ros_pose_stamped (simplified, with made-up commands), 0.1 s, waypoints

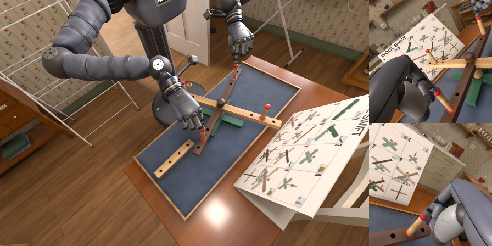R 625 -301 192, 40 1 -92, 89 -24 39, 0, tips 21 44 80, 17 46 124, 6 43 75, -10 40 66, -22 38 60. L 513 12 192, 30 -27 -92, -83 40 -38, 0, tips 21 -44 80, 17 -49 125, 6 -44 75, -10 -40 67, -22 -39 60. Base. Camera 835 -472 659, -47 26 -85, 66 73 -14
right_pose: {position: {x: 0.6254, y: -0.3014, z: 0.1924}, orientation: {x: 0.770, y: 0.604, z: 0.166, w: 0.121}}
right_gripper: {position: 0.0000}
right_thumb: {thumb_x: 0.0209, thumb_y: 0.0436, thumb_z: 0.0804}
right_index: {index_x: 0.0174, index_y: 0.0464, index_z: 0.1239}
right_middle: {middle_x: 0.0057, middle_y: 0.0433, middle_z: 0.0749}
right_ring: {ring_x: -0.0097, ring_y: 0.0400, ring_z: 0.0663}
right_little: {little_x: -0.0219, little_y: 0.0385, little_z: 0.0598}
left_pose: {position: {x: 0.5129, y: 0.0125, z: 0.1917}, orientation: {x: -0.512, y: 0.835, z: -0.195, w: 0.057}}
left_gripper: {position: 0.0000}
left_thumb: {thumb_x: 0.0211, thumb_y: -0.0441, thumb_z: 0.0804}
left_index: {index_x: 0.0172, index_y: -0.0487, index_z: 0.1247}
left_middle: {middle_x: 0.0059, middle_y: -0.0435, middle_z: 0.0746}
left_ring: {ring_x: -0.0099, ring_y: -0.0398, ring_z: 0.0666}
left_little: {little_x: -0.0221, little_y: -0.0391, little_z: 0.0598}
base: {forward: 0.0000, left: 0.0000, turn_left: 0.000}

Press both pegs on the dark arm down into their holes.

right_pose: {position: {x: 0.6261, y: -0.3026, z: 0.1811}, orientation: {x: 0.770, y: 0.607, z: 0.158, w: 0.117}}
right_thumb: {thumb_x: 0.0217, thumb_y: 0.0445, thumb_z: 0.0803}
right_index: {index_x: 0.0173, index_y: 0.0440, index_z: 0.1230}
right_middle: {middle_x: 0.0059, middle_y: 0.0436, middle_z: 0.0750}
right_ring: {ring_x: -0.0098, ring_y: 0.0397, ring_z: 0.0671}
right_little: {little_x: -0.0218, little_y: 0.0385, little_z: 0.0597}
left_pose: {position: {x: 0.5162, y: 0.0134, z: 0.1815}, orientation: {x: -0.512, y: 0.836, z: -0.189, w: 0.058}}
left_thumb: {thumb_x: 0.0218, thumb_y: -0.0449, thumb_z: 0.0806}
left_index: {index_x: 0.0162, index_y: -0.0516, index_z: 0.1247}
left_middle: {middle_x: 0.0059, middle_y: -0.0429, middle_z: 0.0748}
left_ring: {ring_x: -0.0100, ring_y: -0.0399, ring_z: 0.0665}
left_little: {little_x: -0.0221, little_y: -0.0392, little_z: 0.0598}
base: {forward: -0.0002, left: 0.0000, turn_left: 0.000}
